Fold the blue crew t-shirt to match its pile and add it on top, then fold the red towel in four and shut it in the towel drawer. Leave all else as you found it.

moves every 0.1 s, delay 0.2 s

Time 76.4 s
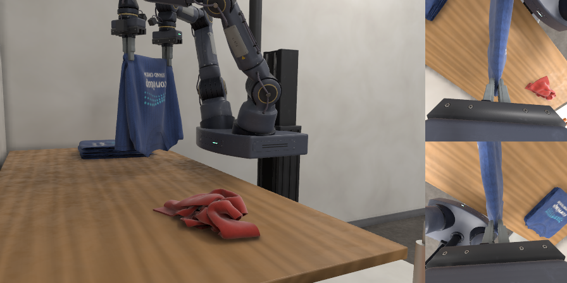C506 R452465612500600501408499540007e484406684 L429465558500600500592500460007e506418544

R494496510500487500500 L518495501500487499500
R494496510500487500500 L518496502500487499500
R493495509500487500500 L519495504500487500500
R492495508500487501500 L519495504500487500500
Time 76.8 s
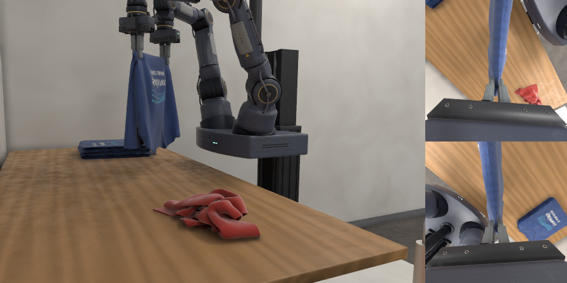C506 R449463617500600501402500522007e484407686 L437463559501600500597499477007e512415544

R492495507500487501500 L519495504500487500500
R491496507500487500500 L519496505500486500500
R491497506500487500500 L519496505500486500500
R492498505500487500500 L518497505500487500500
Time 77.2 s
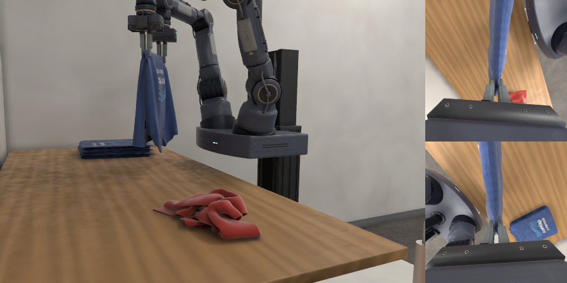C506 R445462620500600501400500503007e484407687 L444462560500600500600500496007e520412544

R492498503500487500500 L517498506500487500500
R491499503500486500500 L517499507500487500500
R491499502500486501500 L517499507500487500500
R491499501500487501500 L517499507500487500500
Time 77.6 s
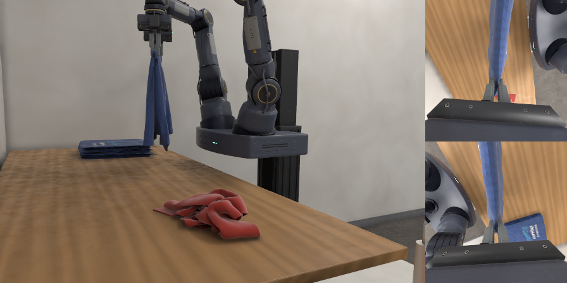C506 R441461621500600501401500485007e484407687 L451461563500600500599500515007e526410545

R491499500500487500500 L517499506500487500500
R491500499500488500500 L515499506500488500500
R492499499500490500500 L513499506500490500500
R494499499500492501500 L510499505500491500500
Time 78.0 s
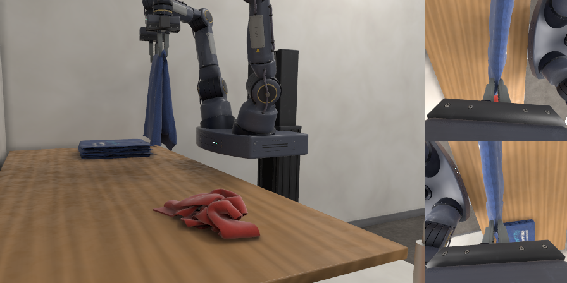C506 R437461621500600500406500467007e483407684 L457461565500600500595500533007e532408546

R495499499500493500500 L509499504500493500500
R496500499500494500500 L507500503500494499500
R498499499500496500500 L505499503501496500500
L503499502
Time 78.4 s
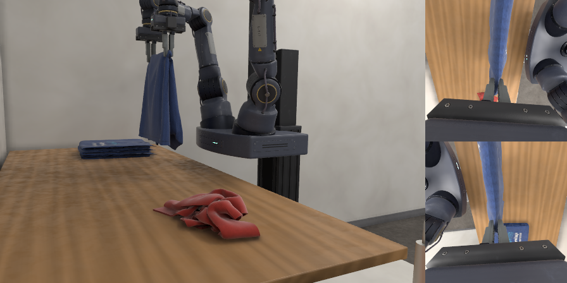C506 R435461620500600501410500457007e482406682 L460461567501600500591500542007e535408547

R501499500
hold
hold
hold
hold
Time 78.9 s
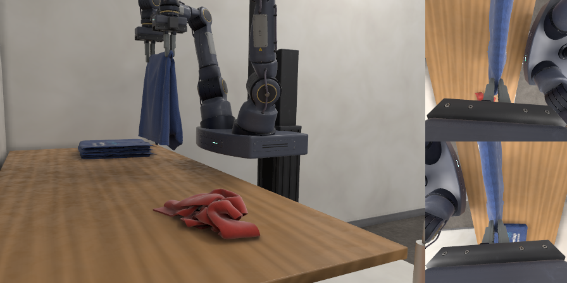C506 R434461620499600501410500456007e482406682 L461461567500600500590500544007e536408547

B500495500
B501487499
B501476498
B501467496
L500499503 B501457495
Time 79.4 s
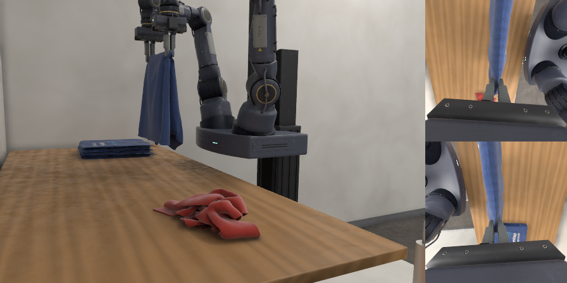C506 R433461623499600501410500456007e480406686 L459461570500600501590500544007e533408551

B502450495
B503443495
B503437494
B503431493
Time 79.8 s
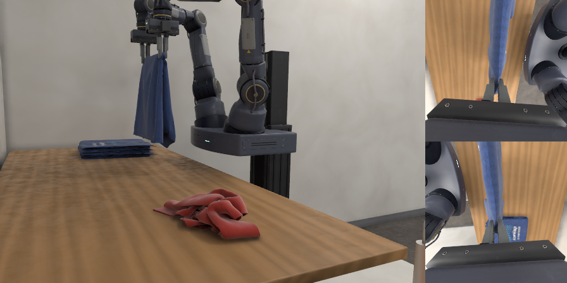C506 R424461640499600501410500457007e471406704 L450461587500600501591500542007e523408568

B502430493
B502427493
B502426493
B503427492
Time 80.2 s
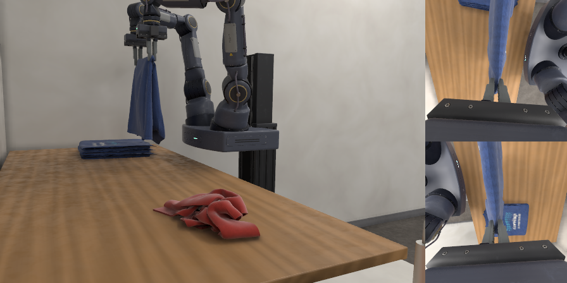C506 R411461667500600501409500459007e459406731 L435461613500600501591500541007e508408593

B503431493
B503435494
B502440494
B502446494
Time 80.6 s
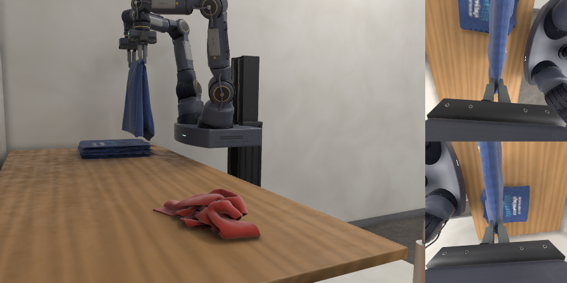C506 R397461696500600500408500461007e447406757 L421461641500600500592499539007e494408619

B501454495
B501463496
B501473497
B501483499
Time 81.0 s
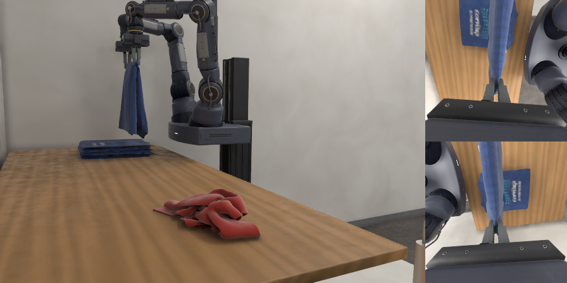C506 R388461716500600500407500462007e440406776 L411461662500600500593500537007e484408637

hold
hold
hold
hold
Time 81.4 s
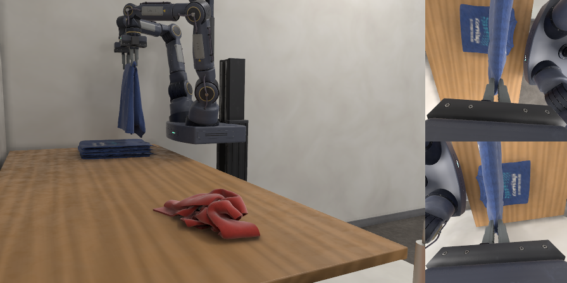C506 R386461722500600500407500462007e438406780 L408461667500600500593500537007e482408641

hold
hold
hold
hold
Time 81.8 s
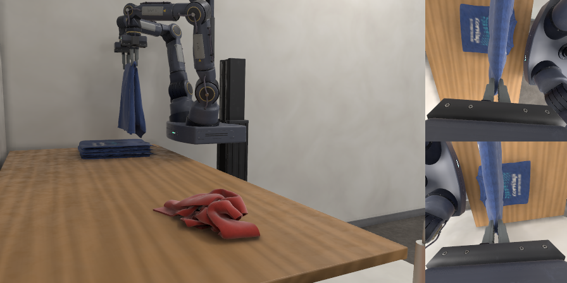C506 R386461721500600501407500462007e438406780 L408461667500600500593500537007e482408641

hold
hold
hold
hold
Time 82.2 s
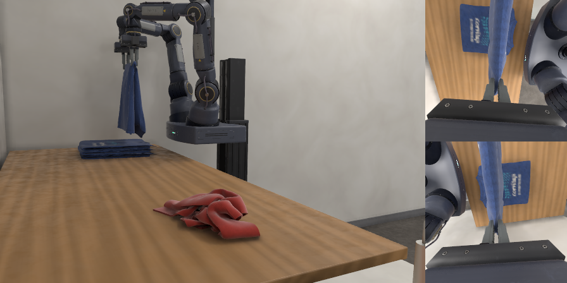C506 R386461721500600501407500462007e438406780 L408461667500600500593500537007e482408641

hold
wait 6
R503499503 L503499503
R504499506 L504499506
R506500510 L507500511
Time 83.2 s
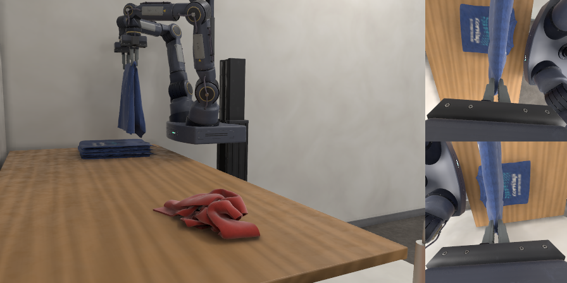C506 R386461722500600501407500462007e438406780 L408461667500600501593500537007e482408641

R508500513 L508500514
R511500517 L511500517
R513500519500499500500 L513500518500499500500
R514501519 L515501519
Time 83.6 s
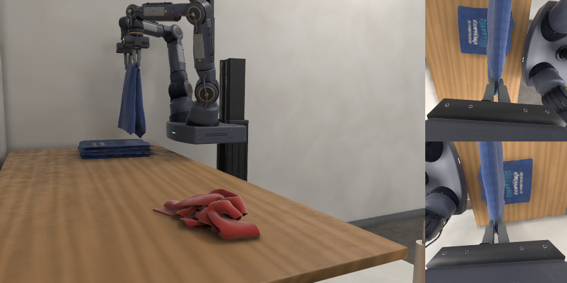C506 R389462727499600501407500463007e440407785 L411462672500600500593500537007e483407641

R515502518 L516502518
R517502516 L517503517
R519502514 L519503515500499500500
R521503512 L521504512
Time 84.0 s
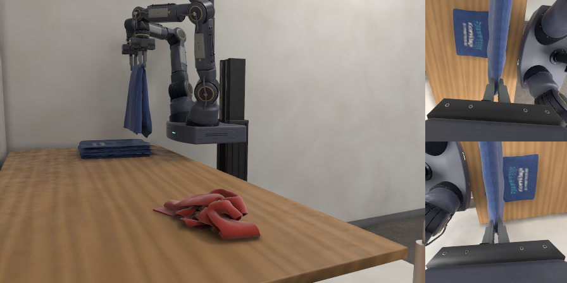C506 R394463734499600500408500462007e444410794 L417463680500600500593500538007e486407642

R522505511 L522504510
R522506510 L522506509
R521508508 L521508509
R519511507 L519511508
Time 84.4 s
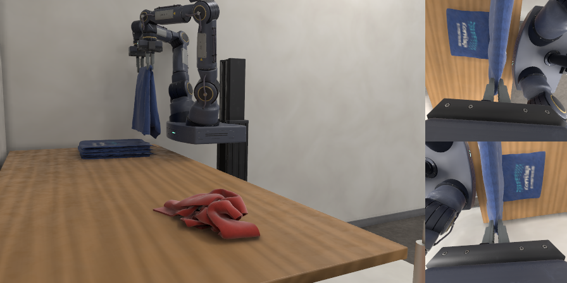C506 R403465739499600501408500462007e448414802 L425465684500600500592500539007e491407642

R516514506 L517514506
R511518504500499499500 L511518504
R506521503 L506521502
R499519502499500500500 L498519501
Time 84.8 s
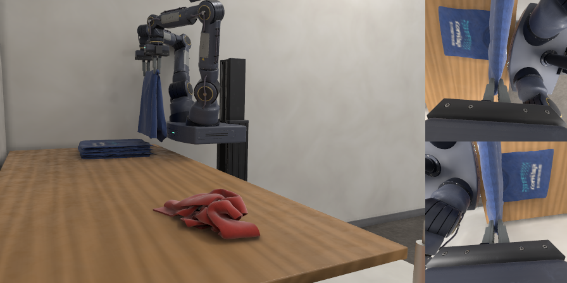C506 R409471740500600501408500461007e450417807 L432471686500600500592500539007e495407642

R493516499 L492516499
R485510496 L486510496
R481506493 L481506493
R479504490 L479504490
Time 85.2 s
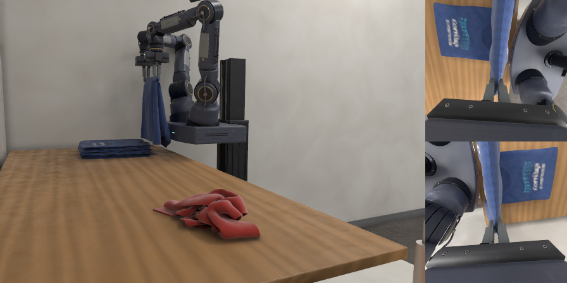C506 R406478740500600500408500461007e450415805 L429478686500600500592500538007e493407642

R479505490500500499500 L480505490
R480507491 L481506491500500500500
R481508492501500499500 L481508492500500499500
R482509492 L481509492501500499500
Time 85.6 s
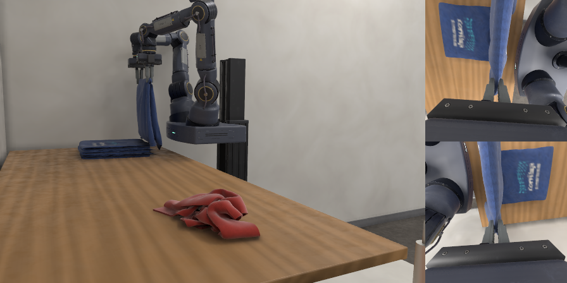C506 R397480736501600500408501462007e446411796 L420480682501600500592499539007e486407642

R482510492501500499500 L482510492501500499500
R483510492500500499500 L483511492501500498500
R483511492500500498500 L483511493
R483511493 L483511493501500499500
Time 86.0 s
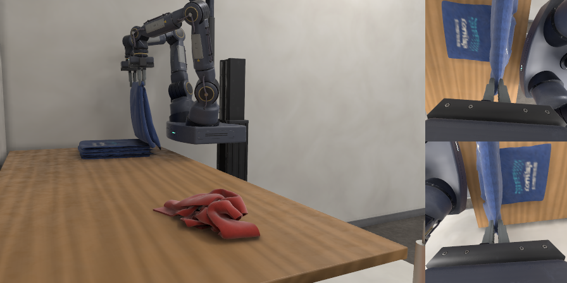C506 R390484733503600502408503462007e441408787 L412484679503600501592496538007e478408642

R484512493501500499500 L483512493501500499500
R484512494501500498500 L484513493501500498500
R484513493 L484513493500499498500
R484513493500500498500 L484513493500499498500
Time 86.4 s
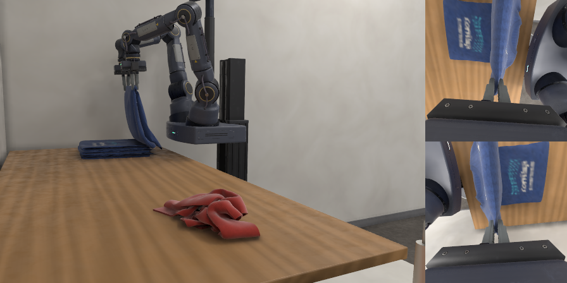C506 R382490730506600503408507462007e435406777 L405490676506600503592493538007e470410641

R485513493501500499500 L485513493501500499500
R487512494501500499500 L487512494501500499500
R490510495501499499500e489501481 L490511495
R492508497 L492508497500500499500
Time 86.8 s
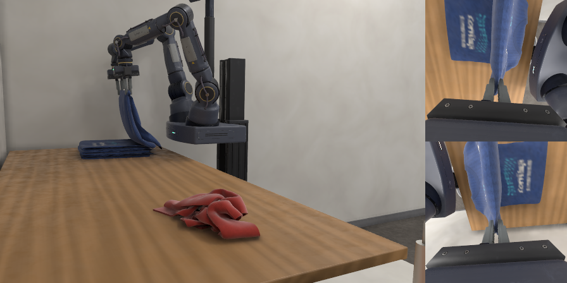C506 R376495727508600504408509462007e429407769 L398495673509600504592491538007e462413641

R495505498 L495505498
R498502499 L498502499
R500500500
hold
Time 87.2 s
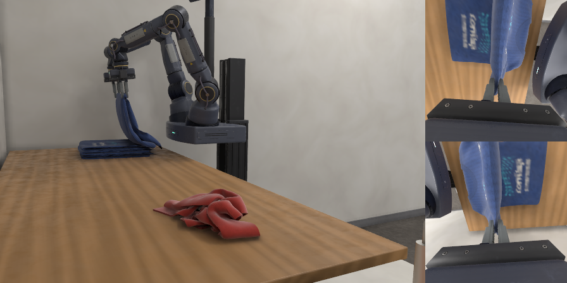C506 R373498726509599504408510461007e426407764 L396498672510599504592490538007e459414641

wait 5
R499501499500500499500 L499501499
R497504498 L497504498501500499500
R494507497500500499500 L494507497
R492508496500500499500 L492509496501500499500
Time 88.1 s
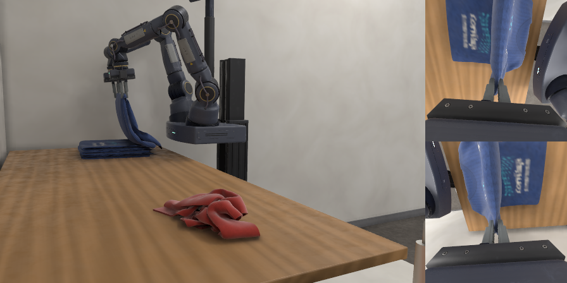C506 R372498726510599504408511461007e425407763 L395498671509599504592490538007e458415641

R489511495501500498500 L489511496500500498500
R487513495501500498500 L487513495501500498500
R486515494501500498500 L486515494501500498500
R487515494500500498500 L487515493501500498500
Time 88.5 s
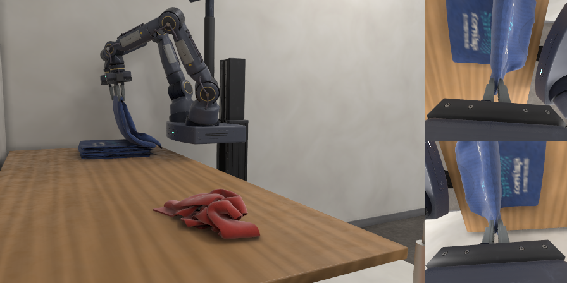C506 R368502724512599505409513462007e420409757 L391502670512599505592487538007e452418640

R487515494500500498500 L487515494
R487515495501500498500 L487515495501499498500
R486515494501500498500 L486515495
R487515494501500498500 L487515494501500498500
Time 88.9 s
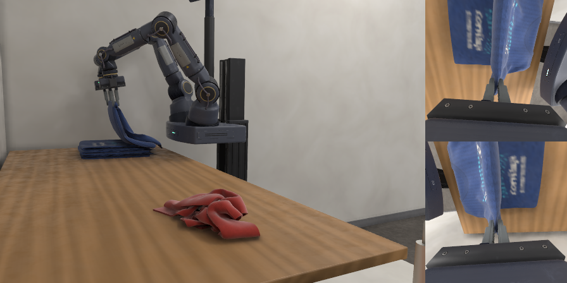C506 R362509722515599506409516462007e412414751 L385509667515599506591484538007e444423640

R487516494 L487516494501500498500
R487516494500500498500 L487516494501500498500
R487515495501500498500 L487515495501500499500
R487515495501500498500 L487515495501500498500
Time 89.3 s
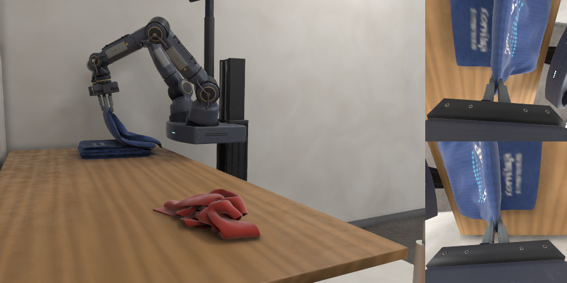C506 R356516719518598507410519462007e405419746 L379516665518598508590480538007e437429639

R488516495501500498500 L488516494501500498500
R488516495501500497500 L488516494501500497500
R488517495501500497500 L488517494501500497500
R488516494501500497500e484522485 L488516495501500497500
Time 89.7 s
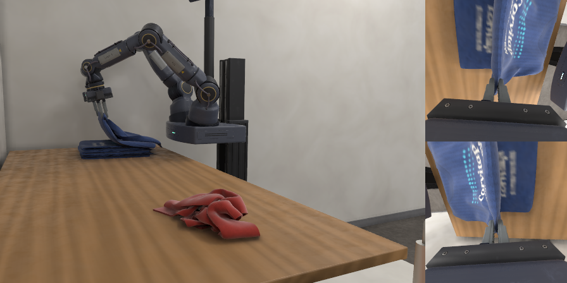C506 R351522717521597509410523462007e398426741 L374522662521597509590477538007e431436639

R489516495501500497500 L489517495501500497500
R489516495501500497500 L488516495502500498500
R488517495501500497500 L489516495501500498500
R488517495501500498500 L489516495501500497500
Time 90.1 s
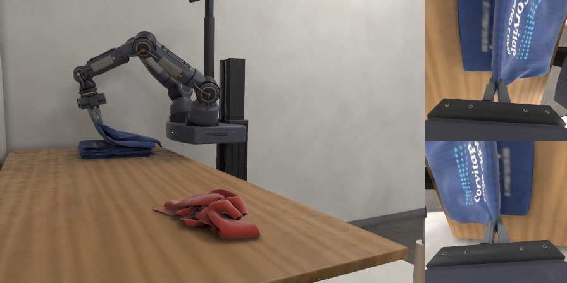C506 R346529715526596511412528463007e392434736 L368529660526596511589472537007e424445640

R488516495501500498500 L489517495501500497500
R488516495501500497500 L488517495501499497500
R488516494501500497500 L487516495501500497500
R488515495501500497500 L488515495501500497500
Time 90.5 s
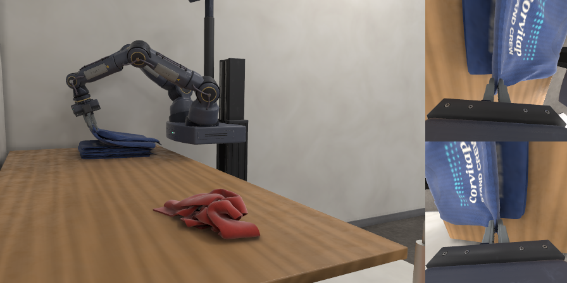C506 R340536712530595512413532463007e385445732 L363536658529595513587468536007e418454641

R489513495501500498500 L490513495501500498500
R491511496501500498500 L492511496501500498500
R494508497 L493508497
R496505498500500499500 L496506499
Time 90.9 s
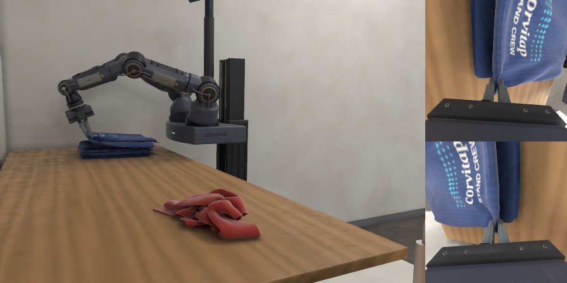C506 R335543710534593514414536464007e381456730 L358543656533593514586464536007e413466644

R499502499 L499503499500500500500
hold
L501499500
hold
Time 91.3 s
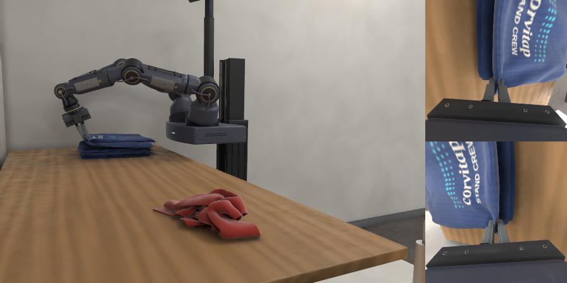C506 R333545709535593514415538464007e379459729 L356545655534593514586463536007e412469645

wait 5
R501500501
hold
R501500500501500500528 L502499500500500500528
R501499500
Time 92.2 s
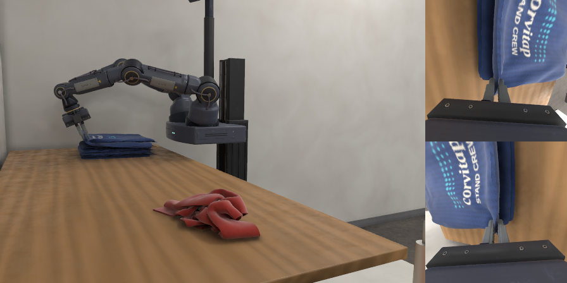C506 R333545709535593514415538464007e379459730 L356545655534593514586463536007e412469645

R501499500500500500500
hold
hold
hold
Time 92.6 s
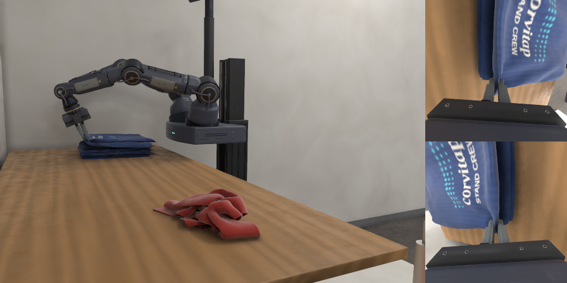C506 R333545709535592514415538464019e379459729 L356545655534593514586463536013e412469645

hold
hold
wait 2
R501497500 L500498500
R499493499500500501500 L498494499500500501500
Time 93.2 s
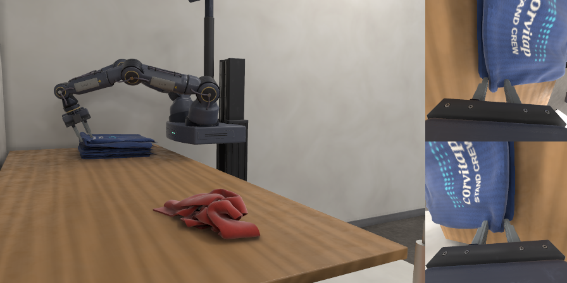C506 R333545709535592514415538464035e379459729 L356545655534593514586463536035e412469645

R496487498499500503503 L496488498499500502503
R495481497499500505500 L496480497499500503500
R496475497498500506505 L497474498498500505505
R501468497497500509500 L500468500496500508500
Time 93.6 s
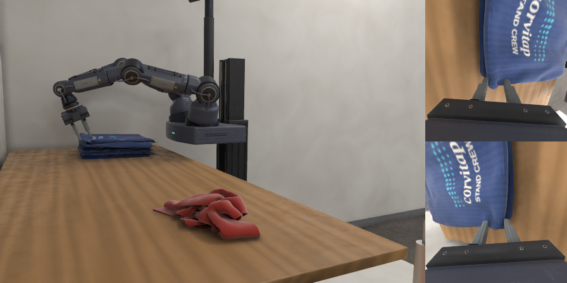C506 R331541709532594514413535464038e380456730 L354541654532594514586465536035e412468646

R507463498496500511503 L506463502495500511503
R513461498495500512500 L512461504495500513500
R517463499495500511500 L515463506496500512500
R520465500496500510500e532458511 L518466509496500510500
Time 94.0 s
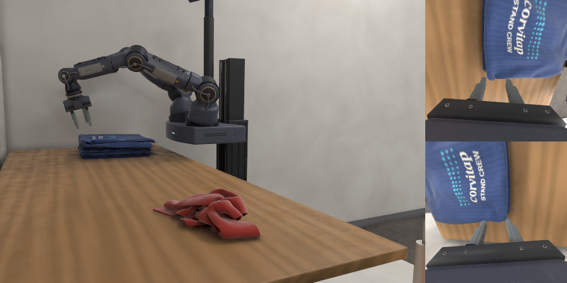C506 R333527708518598508410520463043e389439733 L356527655519598508590480538043e420449643

R522468502497500507500 L521468510497500507500
R525470504498500505500 L524470511498500505500
R527472506499500503500 L526473512499500503500
R530474508499500503500 L530475515499500503500
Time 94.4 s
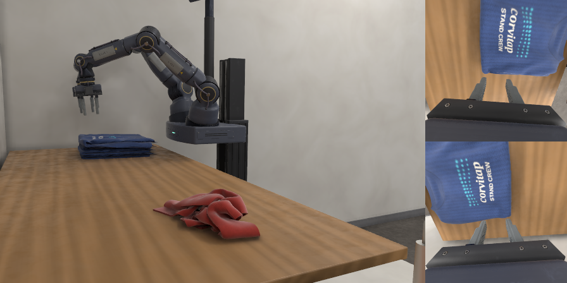C506 R342514708507600503408508462043e402423739 L363514658507600503592492539043e433432642

R532477509499500503500 L531477516499500503500
R532480510499500503500 L533479516499500502500
R531483510499500502500 L532483515499500502500
R528487509499500502500 L529487514499500502500
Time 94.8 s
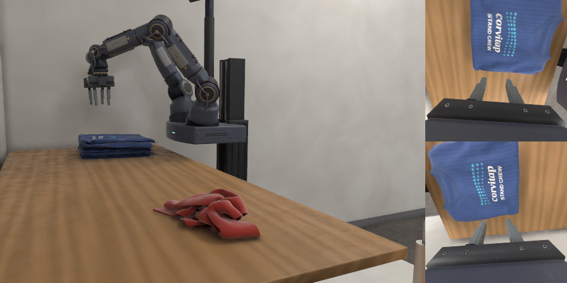C506 R354504712502600502408503462043e414413748 L376504665503600502592497539043e445421642

R524491508 L523491511
R518494506500500501500 L518494509500500501500
R513496504 L513496506
hold
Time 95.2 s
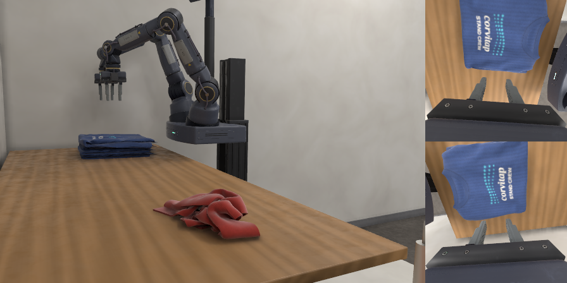C506 R364500715500600500408500462043e422409756 L385500670501600501592499539043e454416643

R503499501 L503499501
hold
hold
R502501504 L504501499500500500503
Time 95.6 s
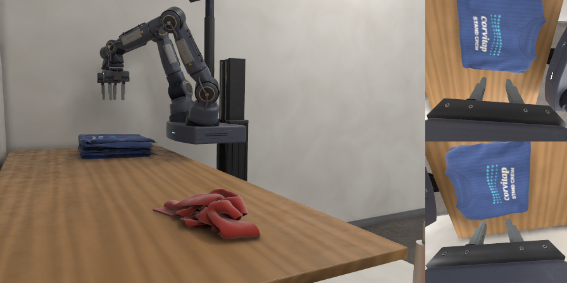C506 R365500715500600501408500462043e423408757 L387500670500600501592499539043e456415643

R502504509500500500503 L508504498500500500507
R503509514 L511509496
R504512518500500500506 L514513494499500500514
R505516522 L517517493
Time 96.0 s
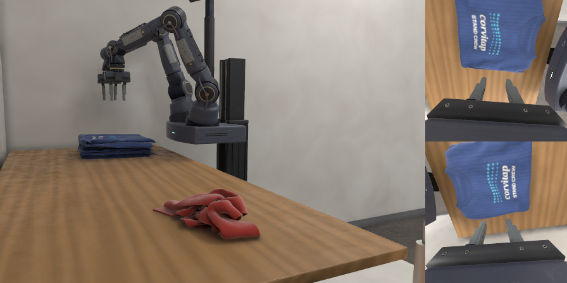C506 R366502719500600501408500462043e423408759 L389502670500600501592499539050e457415642

R506520526500500500509 L520520492500500500508
R506523526 L521522492
R506524526 L521524491500500500507
R506525524e497501502 L519525492
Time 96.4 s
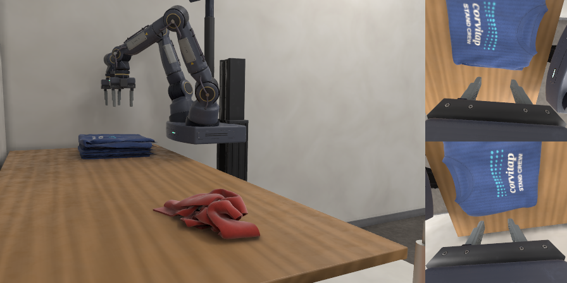C506 R367510728500600501408500462052e423408762 L397510666501600500592499539065e460414640

R506526523499500500505e495502499 L518526493500500500508
R506528520e492503498 L517528494
R507529519500500500503 L515529494499500500508
R507530516 L513530495
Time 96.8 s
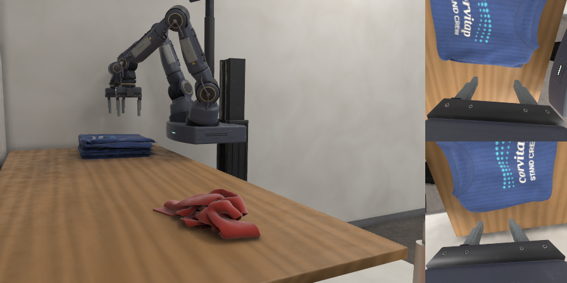C506 R369521738500600500408500462057e421409763 L404521663501600500592499539080e460414639

R507530514 L512531496
R507532511 L511533497
R507532509 L509532498
R506533508 L508533498
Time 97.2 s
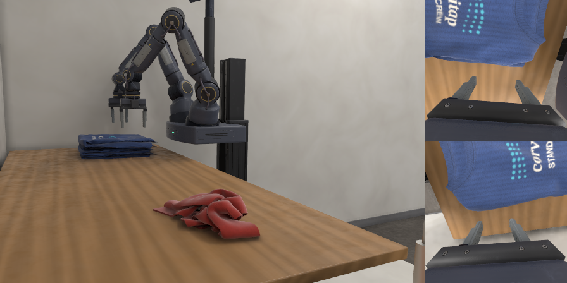C506 R372534743501600500408501462060e414412761 L408534662501600499592500539088e455417638

R506533507 L506533498
R505530505 L505529499
R505524504 L503524499
R504517503 L503518500
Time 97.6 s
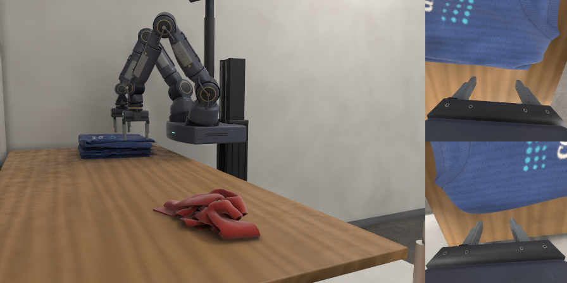C506 R374548746501600500408501462060e405418757 L411548661501600499592499539088e445422640

R503512501 L502513500
R501507500 L501506500
R501502500
hold
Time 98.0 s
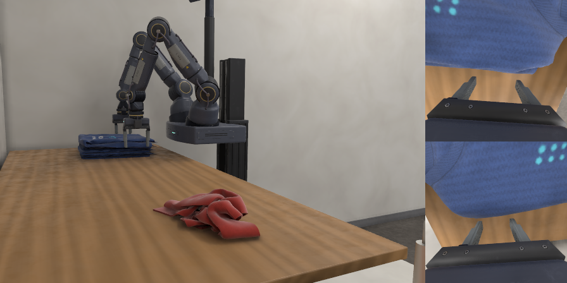C506 R375554747501600500408501462060e400421756 L411554661501600499592500539088e441425641

hold
R501499499 L501499501
R501499498 L500500502
R502499497 L500500503
